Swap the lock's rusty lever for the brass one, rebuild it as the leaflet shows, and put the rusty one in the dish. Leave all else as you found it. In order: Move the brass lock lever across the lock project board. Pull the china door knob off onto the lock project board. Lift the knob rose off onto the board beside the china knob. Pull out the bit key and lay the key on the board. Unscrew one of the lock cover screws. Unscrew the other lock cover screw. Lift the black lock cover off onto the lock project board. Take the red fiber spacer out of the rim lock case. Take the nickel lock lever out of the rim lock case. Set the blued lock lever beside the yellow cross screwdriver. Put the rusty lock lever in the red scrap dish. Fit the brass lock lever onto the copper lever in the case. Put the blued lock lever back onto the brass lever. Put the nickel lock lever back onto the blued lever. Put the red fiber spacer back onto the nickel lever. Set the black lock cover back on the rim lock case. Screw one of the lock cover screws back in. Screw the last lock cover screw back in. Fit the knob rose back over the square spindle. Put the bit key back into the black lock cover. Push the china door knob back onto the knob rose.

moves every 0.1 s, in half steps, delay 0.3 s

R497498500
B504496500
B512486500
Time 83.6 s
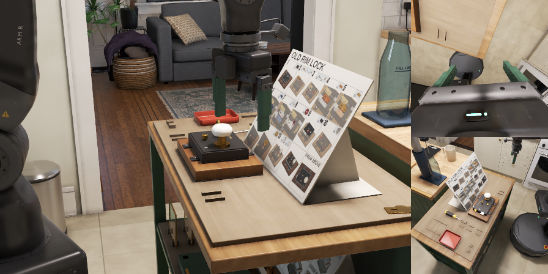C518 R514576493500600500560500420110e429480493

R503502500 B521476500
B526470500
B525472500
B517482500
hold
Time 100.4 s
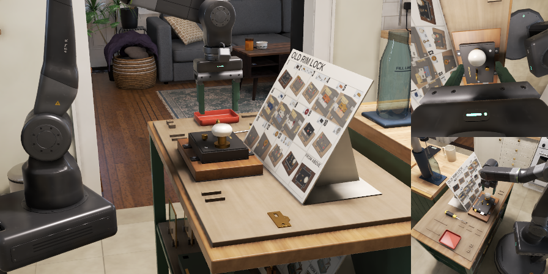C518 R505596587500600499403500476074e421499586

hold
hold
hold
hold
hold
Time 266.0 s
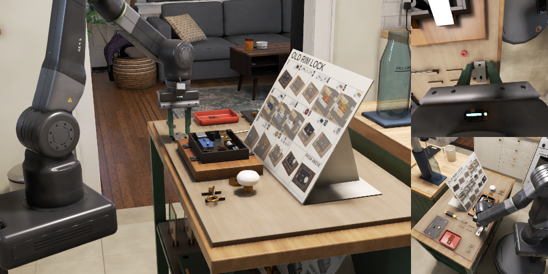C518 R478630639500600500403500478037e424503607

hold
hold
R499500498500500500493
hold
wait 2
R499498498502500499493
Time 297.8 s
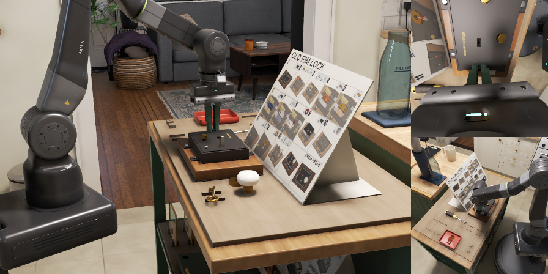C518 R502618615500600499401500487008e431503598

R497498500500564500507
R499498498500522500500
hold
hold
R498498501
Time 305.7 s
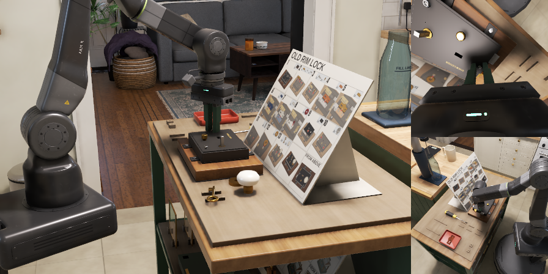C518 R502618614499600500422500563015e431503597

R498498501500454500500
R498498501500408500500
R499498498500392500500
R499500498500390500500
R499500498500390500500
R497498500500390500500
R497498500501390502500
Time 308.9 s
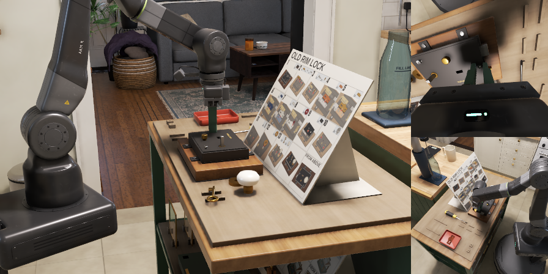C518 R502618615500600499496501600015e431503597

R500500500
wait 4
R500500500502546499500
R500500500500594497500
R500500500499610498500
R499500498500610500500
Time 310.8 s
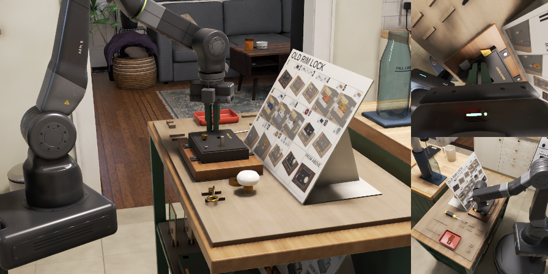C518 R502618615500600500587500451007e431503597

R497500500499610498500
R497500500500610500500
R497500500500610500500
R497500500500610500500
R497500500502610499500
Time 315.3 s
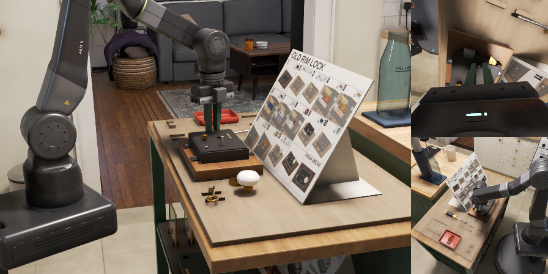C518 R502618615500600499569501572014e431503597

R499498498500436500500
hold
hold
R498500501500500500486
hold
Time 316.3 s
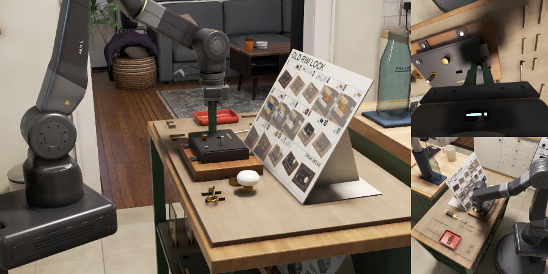C518 R502618615500600499496501600008e431503598

hold
R499498498502548499500
R499498498502594499500
R499498498500608500500
R499498498500610500500
R499498498500610500500
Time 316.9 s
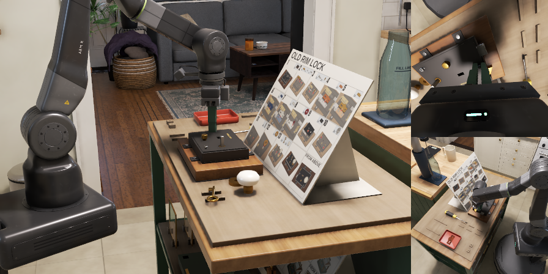C518 R502618615500600500530500595007e431503597

R499498498500610500500
R499498498498610501500
R499498498497610500500
R499498498499610498500
R499498498500610500500
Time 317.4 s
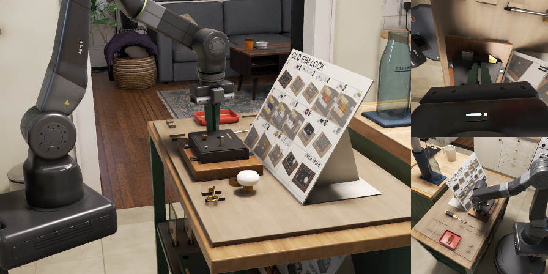C518 R502618615500600500597500522007e431503597

R499498498500610500500
R499498498500610500500
R499498498499610498500
R499498498499610498500
R497498500500610500500
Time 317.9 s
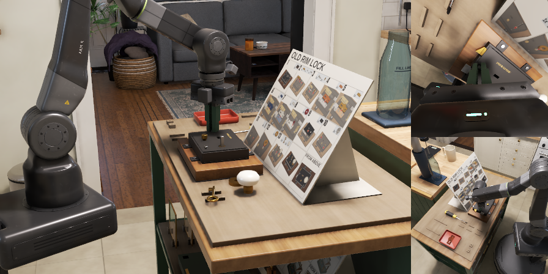C518 R502618615500600500568500427007e431503597

R497498500500610500500
R497498500500610500500
R497498500500610500500
R497498500500610500500
R497498500499610498500
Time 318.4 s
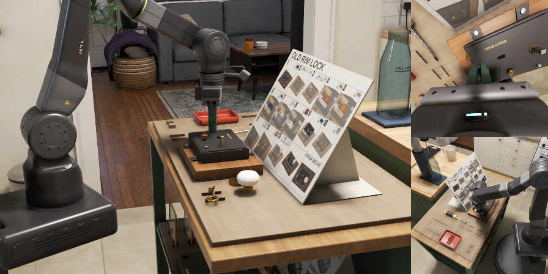C518 R502618615500600499471499404007e431503597

R497498500499612498500
R497498500502612499500
R497498500502610499500
R499498498500610500500
R499498498500610500500
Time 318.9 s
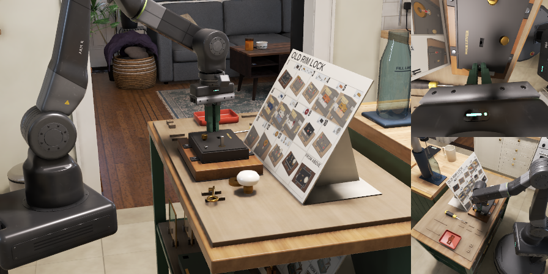C518 R502618615500600500403500477007e431503597

R497498500499602498510
R497498500499564498507
R497498500500522500500
hold
R500498500
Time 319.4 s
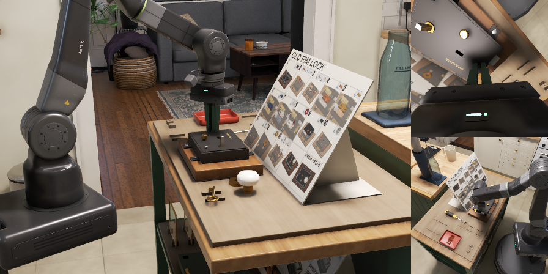C518 R502618615500600499421500562015e431503597

hold
hold
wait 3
R499500498500454500500
R499500498500408500500
R497500500500392500500
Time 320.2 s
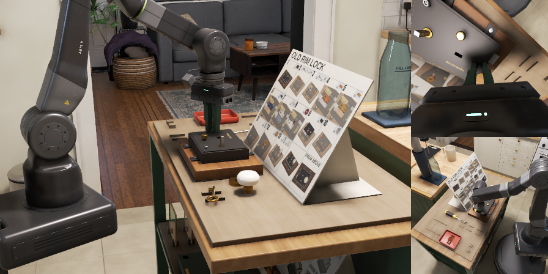C518 R502618615500600500422500563014e431503597

R498498501500390500500
R500498500500390500500
R499498498501390502500
R499500498501390502500
R499500498500390500500
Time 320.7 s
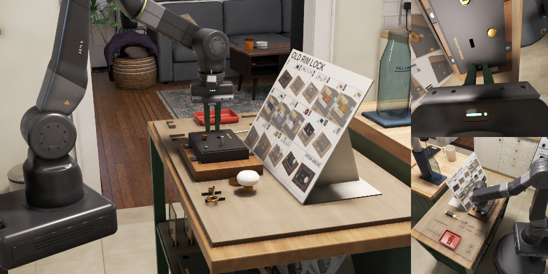C518 R502618615500600499404500472014e431503597

R497498500500390500500
R498498501500390500500
R498498501500390500500
R499500498500390500500
R499500498500390500500
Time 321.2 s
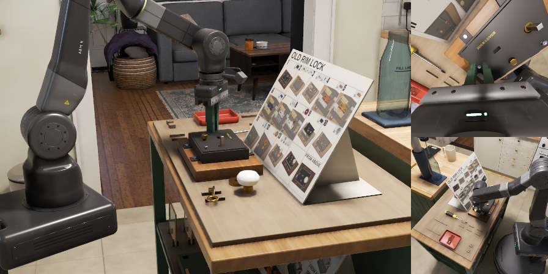C518 R502618615500600500476500403014e431503597

R499500498500390500500
R497498500500390500500
R497498500500390500500
R498498501500390500500
R500500500500390500500
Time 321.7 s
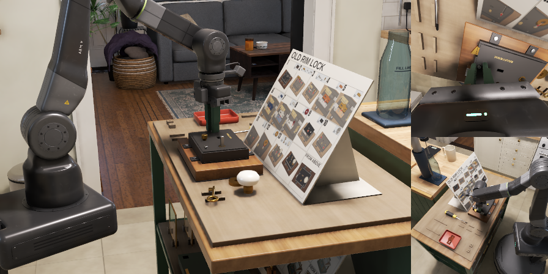C518 R502618614500600500572500431014e431503597

R499500498500390500500
R499498498500390500500
R497498500500390500500
R498498501500390500500
R500500500500390500500
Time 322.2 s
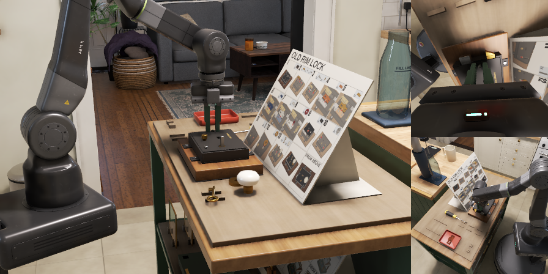C518 R502618614500600500596500528014e431503597

R499500498500398500500
R499498498500436500500
hold
hold
R498500501500500500486
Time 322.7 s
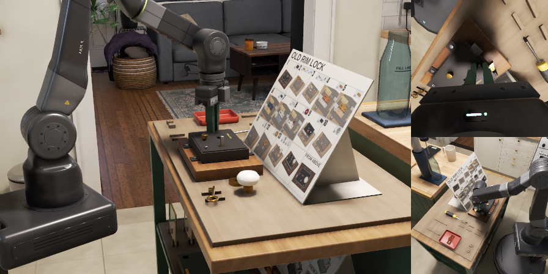C518 R502618614500600499538501593014e431503597

hold
hold
hold
hold
hold
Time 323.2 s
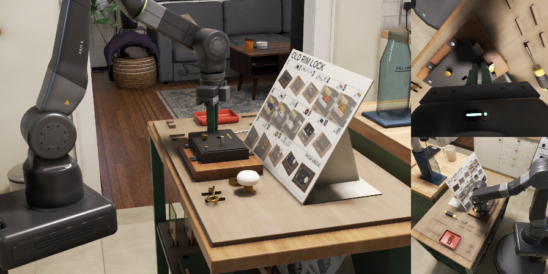C518 R502618615499600499536501593008e431503598

R499498498502548499500
R499498498500594497500
R499498498499608498500
R499498498500608500500
R499498498500610500500
R499498498500610500500
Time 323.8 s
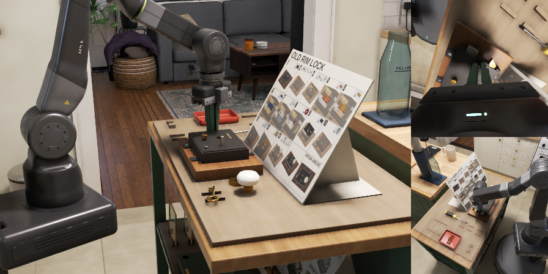C518 R502618615500600500580500560008e431503597

R499498498500610500500
R499498498500610500500
R499498498500610500500
R499498498500612500500
R499498498500612500500
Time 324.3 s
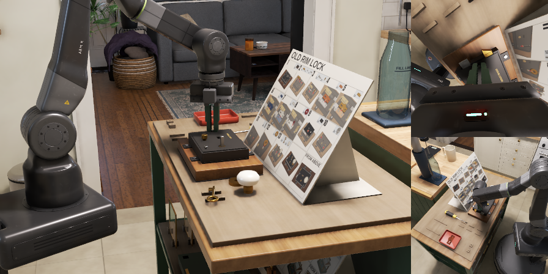C518 R502618615500600500592500461007e431503597

R499498498500610500500
R497498500500610500500
R497498500499610498500
R497498500500610500500
R499498498500610500500
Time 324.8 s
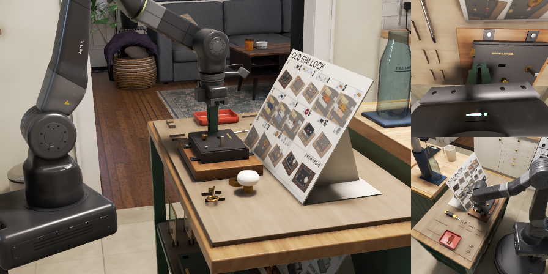C518 R502618615500600500512500401007e431503597

R499498498500610500500
R499498498500610500500
R497498500500610500500
R497498500499610498500
R499498498499610498500
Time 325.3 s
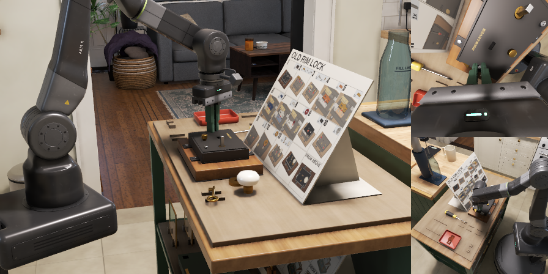C518 R502618615500600500420500440007e431503597

R499498498500610500500
R497498500500612500500
R498498501499604498510
R498498501500564497508
R499498498502522499500
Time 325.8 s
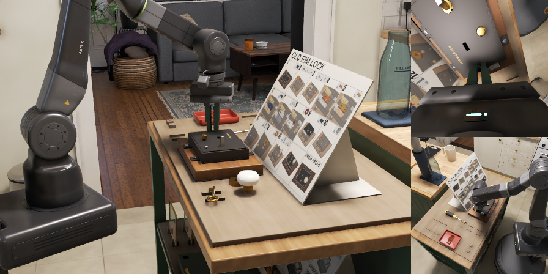C518 R502618614499600499408500538008e431503597

hold
hold
hold
hold
hold
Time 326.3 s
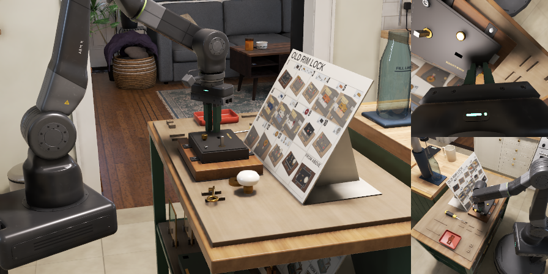C518 R502618614500600500422500563016e431503597

R498496501500486500500
R498494501500468500500
R497490500500446500500
R499488498500428500500
R500486500500418500500
R499484496500418500500
R496476480500428500500
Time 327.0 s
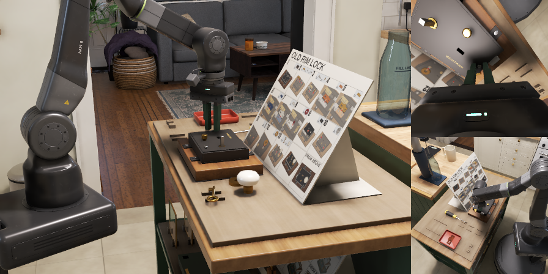C518 R502617615500600500407500536016e430502597

R494470466500436500500
R494476466500424500500
R494488471498406501500
R495496473498398501500
R496498471500396500500
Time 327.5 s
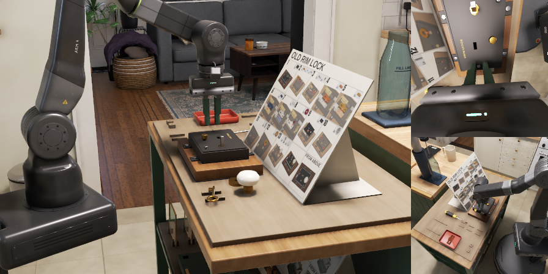C518 R502611610500600500406500467016e426501593

R495498470500396500500
R493498467500396500500
R493498464500396500500
R494498463500396500500
R496498464498396501500
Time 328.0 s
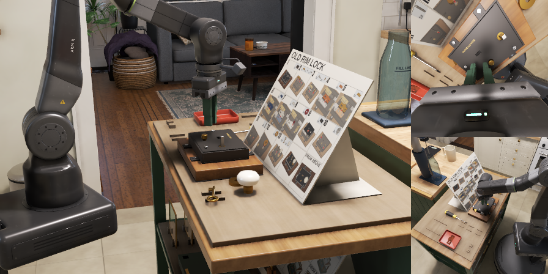C518 R501610602500600500474500403016e424500590

R496500464498396501500
R495500467500396500500
R494500468500396500500
R494502471500396500500
R496504474500396500500
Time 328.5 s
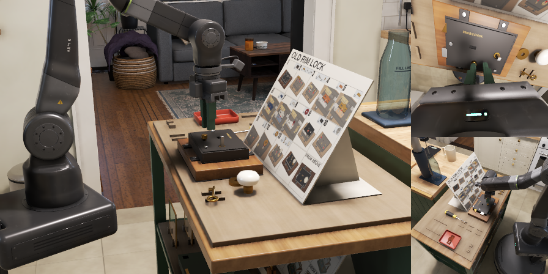C518 R499610592500600500566500425016e423500588

R496504474499400498500
R495508473499406498500
R493518474500418500500
R496526477500428500500
R498522486500420500500
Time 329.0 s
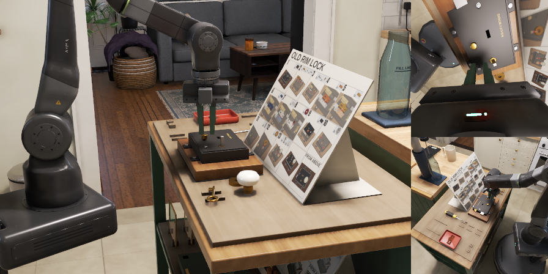C518 R498611584500600500599500512016e422499586

R499512496500406500500
R498506501499404498500
R498506501499416498500
R497508500500444500500
R497510500500472500484
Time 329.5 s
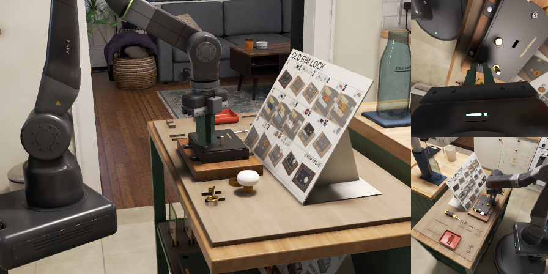C518 R498616580500600500560500580016e425500586

R498506501500488500500
hold
hold
hold
hold
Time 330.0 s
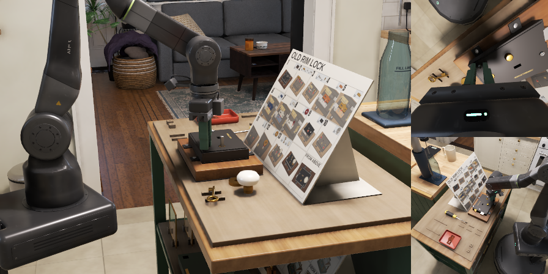C518 R497618580500600500526500596008e426500586

hold
R499500498500508500500
R499500498500548500500
R499500498500588500500
R500500500500606500500
R499500498500610500500
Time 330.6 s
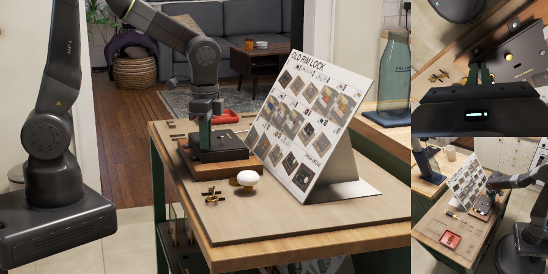C518 R497618580500600500541500591008e426500586

R499500498499610498500
R499500498499610498500
R499500498500610500500
R499500498500610500500
R499500498500610500500
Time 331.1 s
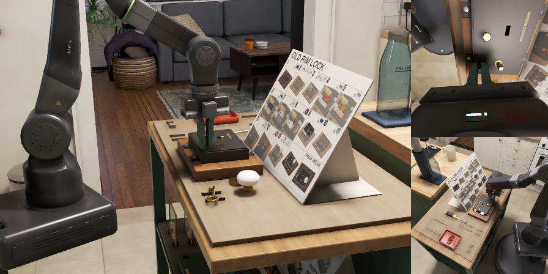C518 R498618580500600500599500512008e426500586

R499500498500610500500
R499500498500610500500
R499500498500610500500
R499500498500612500500
R497498500500612500500
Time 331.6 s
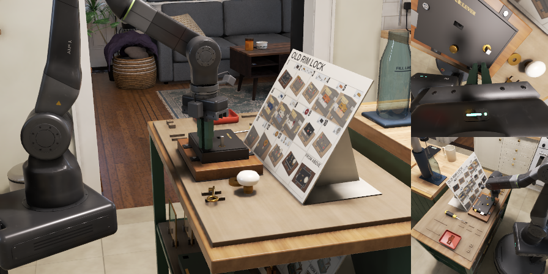C518 R498618580500600500561500420008e426500586

R497498500500610500500
R497498500500610500500
R497498500500610500500
R497498500500610500500
R497498500500610500500
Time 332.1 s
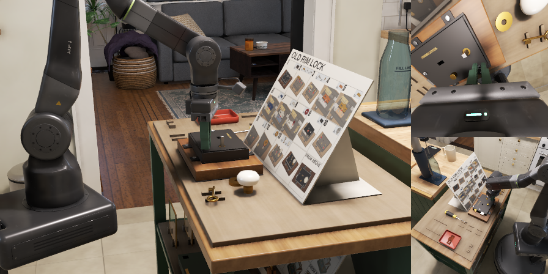C518 R498618580500600500461500408008e426500586

R497498500500610500500
R497498500500610500500
R497498500500610500500
R500498500500610500500
R500498500500610500500
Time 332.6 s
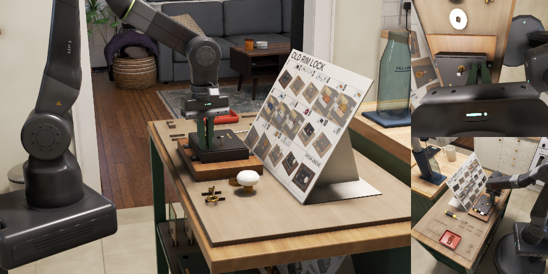C518 R498618580500600500401500487008e426500586

R500498500500610500500
R500498500499602498510
R500498500499564498507
hold
R500498500500504500500
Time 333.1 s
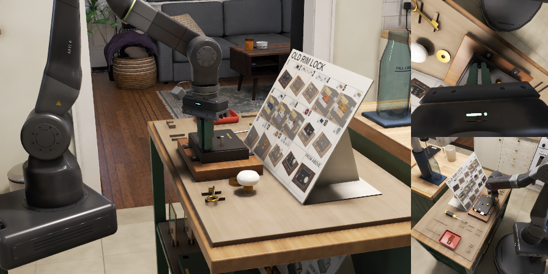C518 R497618580499600500437500578008e427500586

R497500500
hold
hold
hold
hold
